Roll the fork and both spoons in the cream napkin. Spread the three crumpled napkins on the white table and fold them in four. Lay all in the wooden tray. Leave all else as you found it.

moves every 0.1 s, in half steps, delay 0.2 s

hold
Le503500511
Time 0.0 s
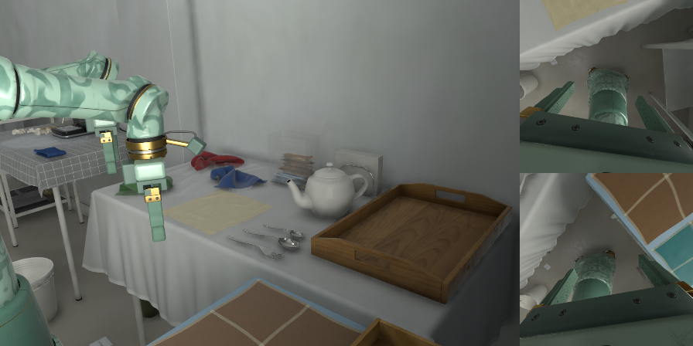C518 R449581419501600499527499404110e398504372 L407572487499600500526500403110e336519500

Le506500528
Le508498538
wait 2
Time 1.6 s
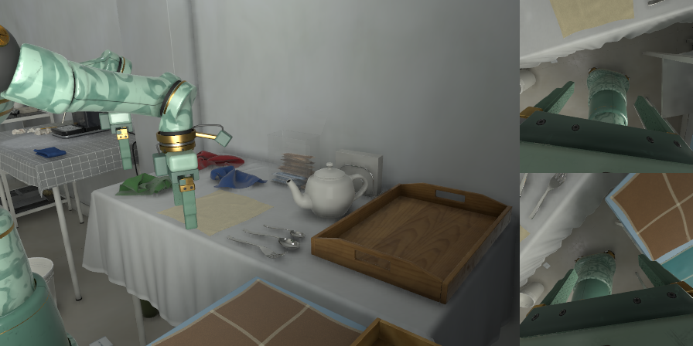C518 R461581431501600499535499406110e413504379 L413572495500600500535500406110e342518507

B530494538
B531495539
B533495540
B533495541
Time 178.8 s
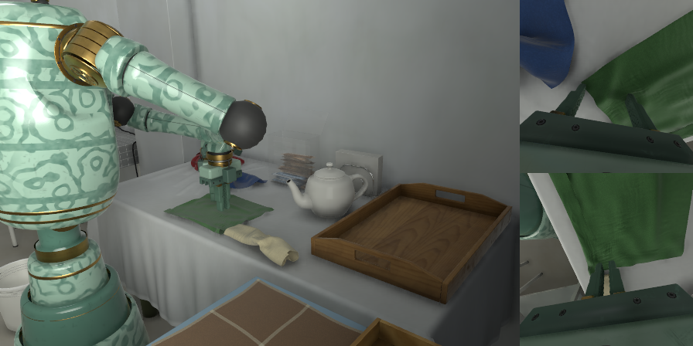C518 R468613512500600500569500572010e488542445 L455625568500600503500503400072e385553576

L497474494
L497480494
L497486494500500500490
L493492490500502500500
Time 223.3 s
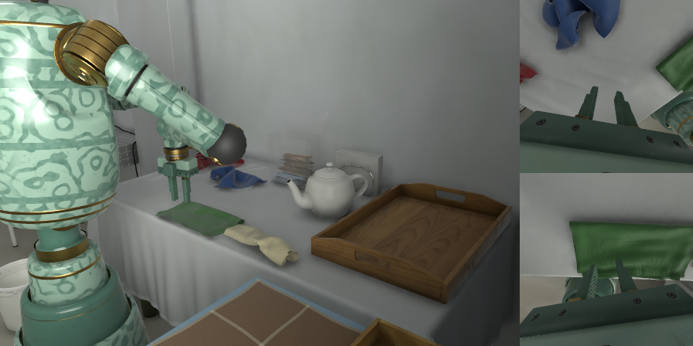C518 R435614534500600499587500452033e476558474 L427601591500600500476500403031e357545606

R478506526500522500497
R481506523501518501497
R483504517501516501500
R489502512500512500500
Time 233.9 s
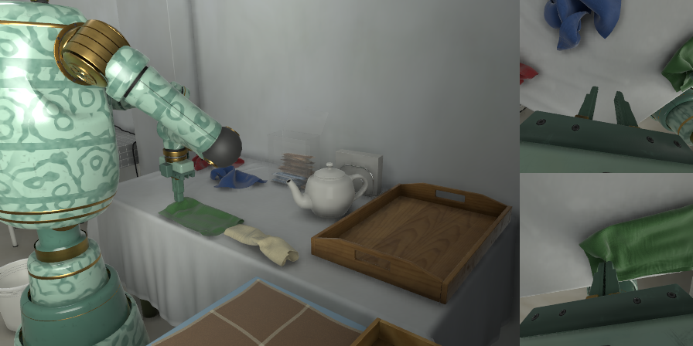C518 R433617540497600504572505431001e473560477 L428601591500600500476500403031e357545606

R494522503
R494520503497500497500
R496514502497500497513
R494506503
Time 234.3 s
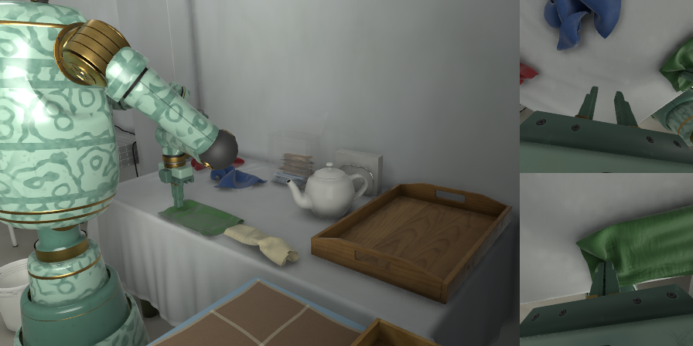C518 R432622540499600501572502431001e471562478 L428601591500600500476500403031e357545606

R494502503499500499516
R494500503497502497500
R494500503498500496514
R493500502
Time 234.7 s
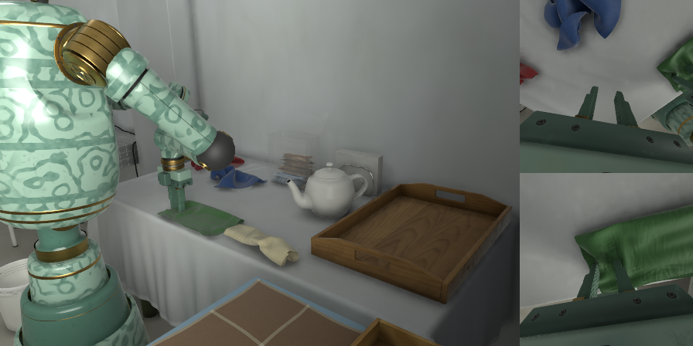C518 R431624541500600499572500431029e469563480 L428601591500600500476500403031e357545606

R496500502
hold
hold
R499502499
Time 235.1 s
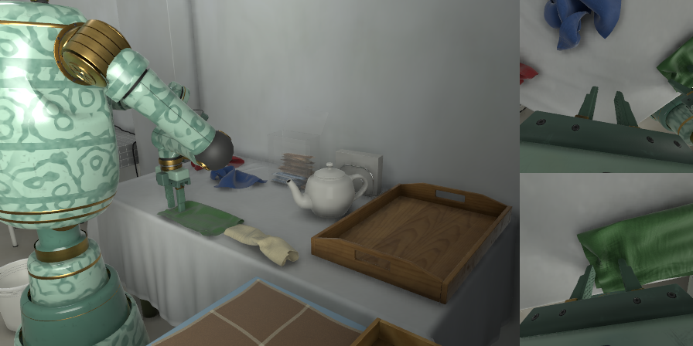C518 R430624541502600499572498431043e468563482 L428601591500600500476500403031e357545606

R499506499
R500510500499500499500
R500508500
hold
hold
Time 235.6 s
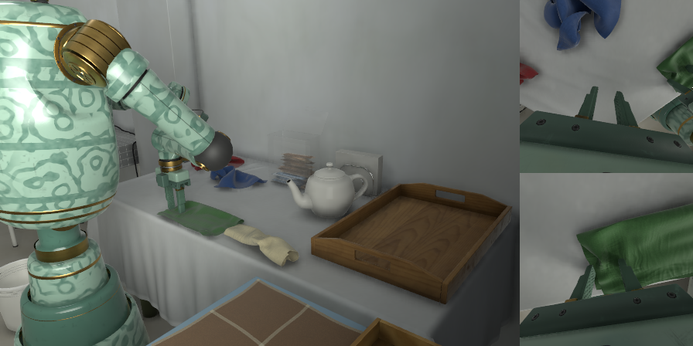C518 R430625541502600498572497431043e467564482 L428601591500600500476500403031e357545606

R499506499500502500495
R499504499500502500490
R503504497499500499500
R504504496499500499496
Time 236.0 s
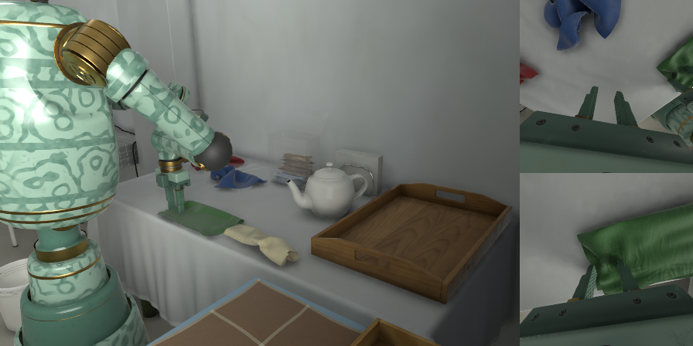C518 R430625542502600499572498431033e467564482 L428601591500600500476500403031e357545606

hold
R503504494499500499494
R504504493497500497500
R506504494497500497496
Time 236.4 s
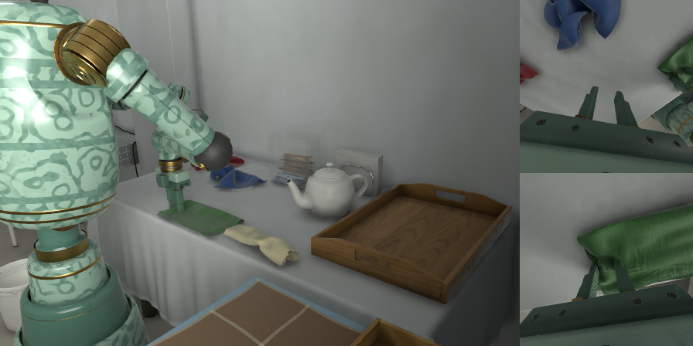C518 R430625541502600499572498431023e468564482 L427601591500600500476500403031e357545606

R506504494
R506504494499500499494
R506504494497500497500
R506504494497500497496
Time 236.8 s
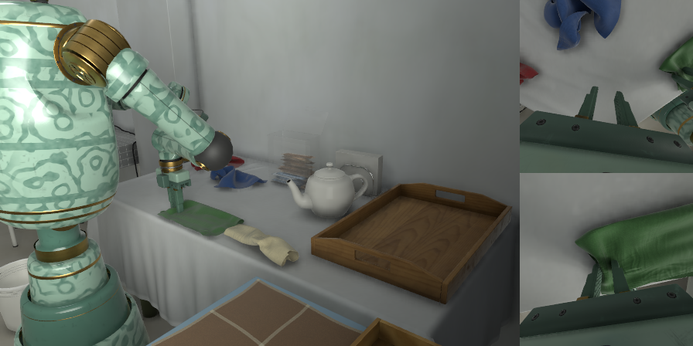C518 R431625541503600498572496431013e468564482 L428601591500600500476500403031e357545606

R506504494
R506504494499500499497
R506504494
hold
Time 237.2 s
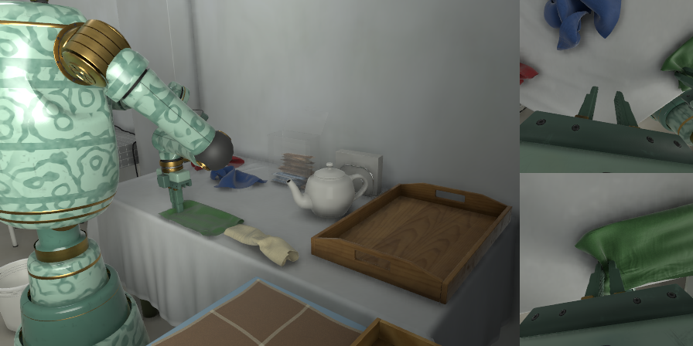C518 R431625540504600497572495431009e468563482 L428601591500600500476500403031e357545606

hold
R501504496499500499500
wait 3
R503502497
R503500497
R501498499500500500500
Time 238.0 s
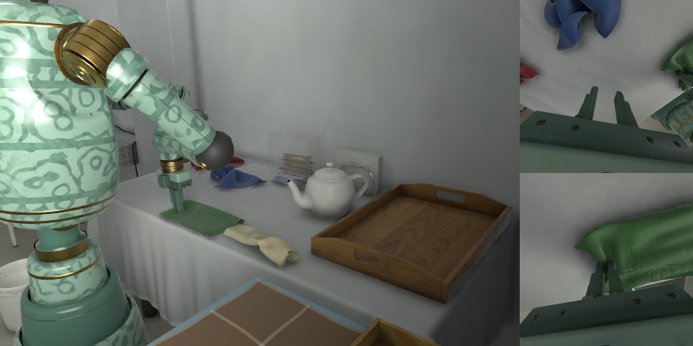C518 R432625540504600497572495431009e468563481 L428601591500600500476500403031e357545606

hold
hold
hold
R500494497
R501488496501500501500
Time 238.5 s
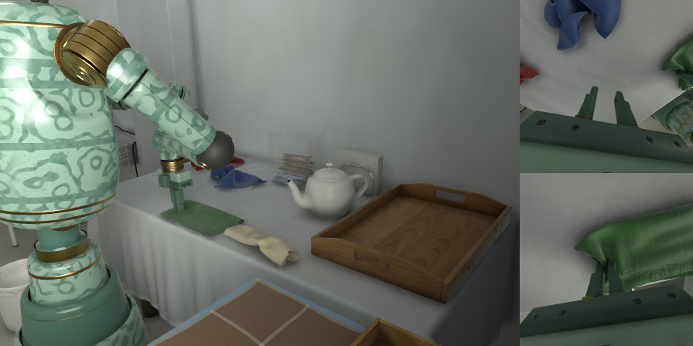C518 R432625539504600497572495431009e469563481 L428601591500600500476500403031e357545606

R504480496503500503500
R506476494503500506500
R506470494503500506500
R506468494504500504500
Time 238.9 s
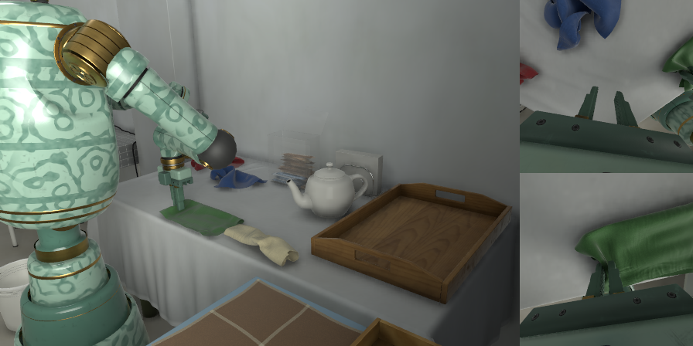C518 R433622539503600498572497431009e470562480 L428601591500600500476500403031e357545606

R507470493504500504500
R506474494504500504495
R504480496503500503500e507498487
R503486497503500503500
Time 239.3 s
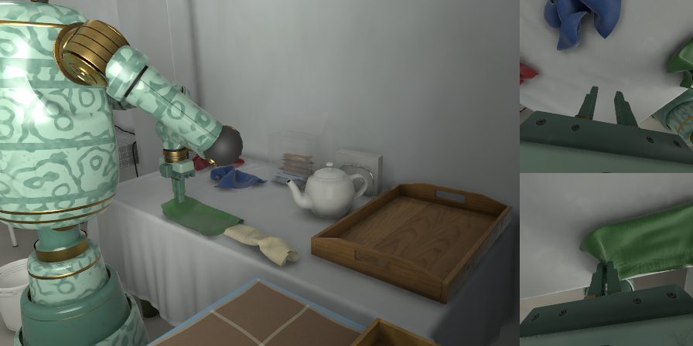C518 R434616537499600501572502431005e474560477 L428601591500600500476500403031e357545606

R500492497
hold
hold
R500500500
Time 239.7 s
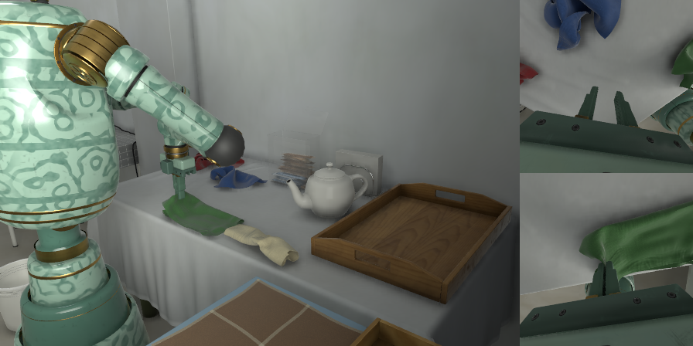C518 R435613537497600503572504431002e475559475 L428601591500600500476500403031e357545606

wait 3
R504502496499500499500
R510506490497500497500
R512508487496500496500
R511510488496500496500
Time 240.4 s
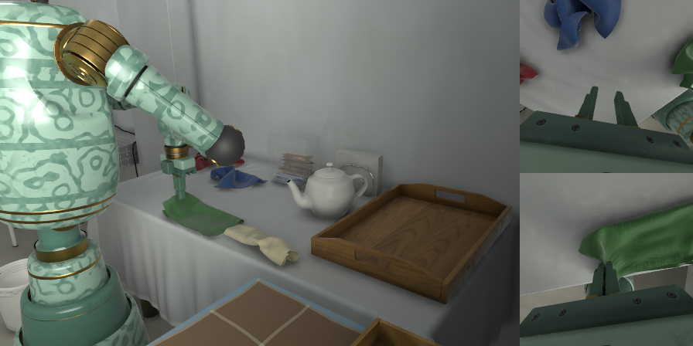C518 R435613536498600502572503431002e475559475 L428601591500600500476500403031e357545606

R507514493
R501518496
R500522497
R500522500
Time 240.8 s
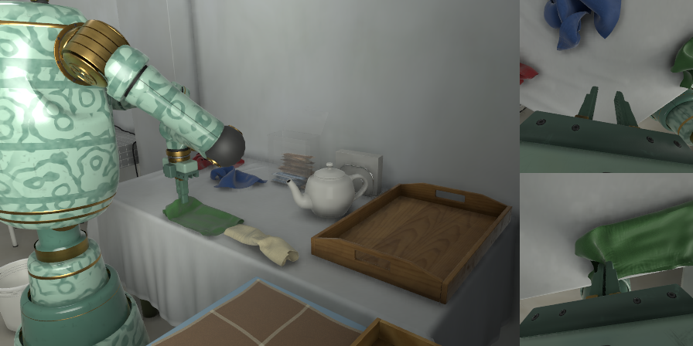C518 R437616534500600500572500431002e475559474 L428601591500600500476500403031e357545606

R500518500
R499512499
hold
hold
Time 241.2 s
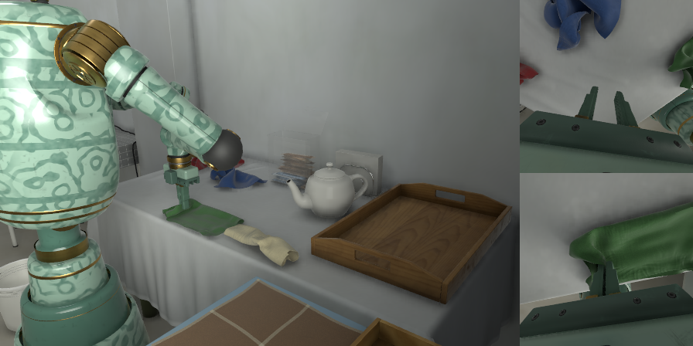C518 R437621534500600500572500431002e474561473 L428601591500600500476500403031e357545606

R500500500
hold
R500500500500500500510
R499498499500500500507
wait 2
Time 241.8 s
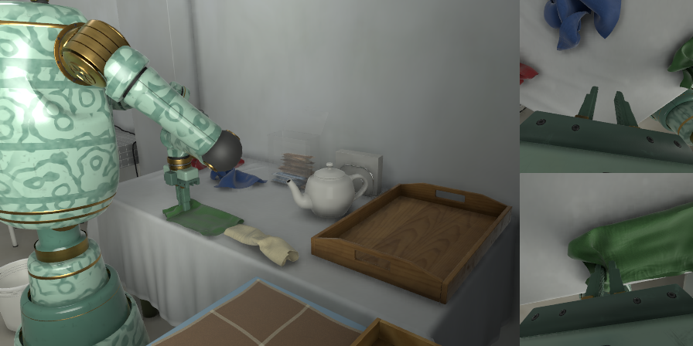C518 R437621534500600500572500431012e474561472 L428601591500600500476500403031e357545606

R500500500500500500508
R501500499
R500498497500500500504
R499492499
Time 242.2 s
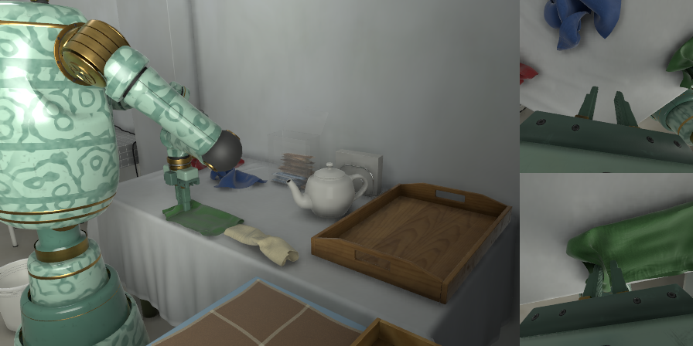C518 R437621534500600500572500431016e474561472 L428601591500600500476500403031e357545606

R497486500500500500504
R496482502
R494482503500500500514
R492490506
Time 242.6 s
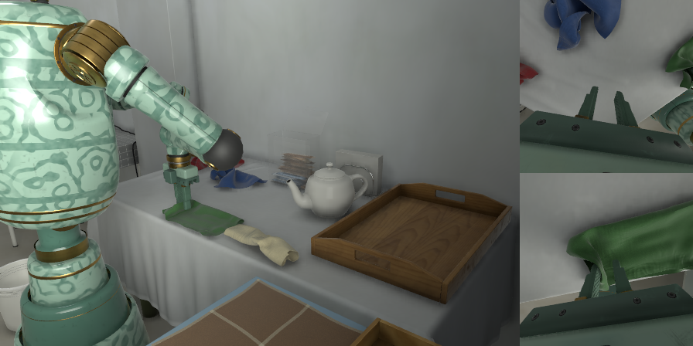C518 R437619534500600500572500431024e474561473 L428601591500600500476500403031e357545606

R490496507500500500513
R489500509
R489502509500500500513
R490502507
